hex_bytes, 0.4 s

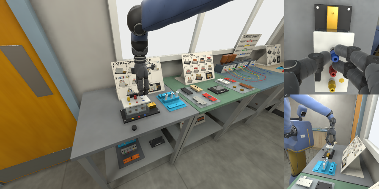R -6 317 490, 2 100 -4, 36 -4 -93, 3, tips 0 -12 176, 15 14 178, -15 12 177. Base. Head -1 34. Camera 1376, 0 57 82, 100 0 0

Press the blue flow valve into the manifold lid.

7FF7FA879791834800FFF8008008008007FB7F2800800800800800800800800
